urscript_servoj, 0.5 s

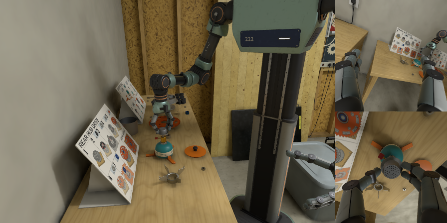R joints -2 22 102 23 -99 -166, 409 -345 150, 0 0 -100, -99 17 0, 44, tips 0 -31 145, 12 30 147, -12 30 147. L joints -8 28 73 127 -64 -1, 473 255 212, 58 -81 -7, -74 -56 38, 126, tips 0 75 145, 12 -74 147, -12 -74 147. Torso joints 930. Base. Camera 1047 333 598, -66 -66 -36, -69 72 -5
servoj([-0.0341, 0.3893, 1.7813, 0.3960, -1.7248, -2.8904]) # right
rq_move(166) # right
set_thumb([0.000, -0.031, 0.145]) # right
set_index([0.012, 0.030, 0.147]) # right
set_middle([-0.012, 0.030, 0.147]) # right
servoj([-0.1393, 0.4891, 1.2765, 2.2236, -1.1100, -0.0185]) # left
rq_move(0) # left
set_thumb([0.000, 0.075, 0.145]) # left
set_index([0.012, -0.074, 0.147]) # left
set_middle([-0.012, -0.074, 0.147]) # left
set_torso([0.930])
set_base([0.000, 0.000, 0.0000])

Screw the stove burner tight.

servoj([-0.0302, 0.3884, 1.7778, 0.3949, -1.7300, -2.9085]) # right
rq_move(186) # right
set_thumb([0.000, -0.027, 0.145]) # right
set_index([0.012, 0.025, 0.147]) # right
set_middle([-0.012, 0.025, 0.147]) # right
set_base([0.000, 0.000, 0.0002])
